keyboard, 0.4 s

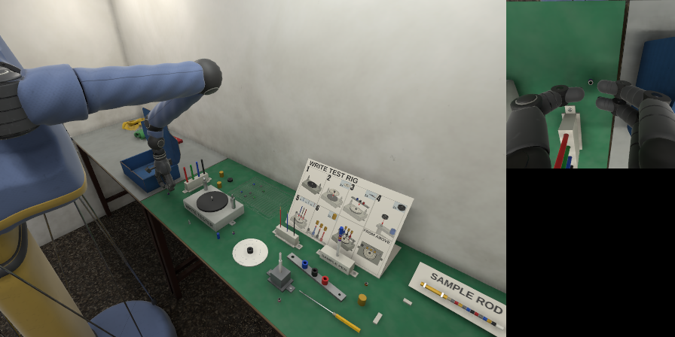R -485 813 1180, 0 100 0, -65 0 76, 18, tips 0 -21 158, 15 20 160, -15 20 160. Base. Camera 1653, -3 52 85, 100 5 0

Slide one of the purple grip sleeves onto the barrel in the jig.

> f20
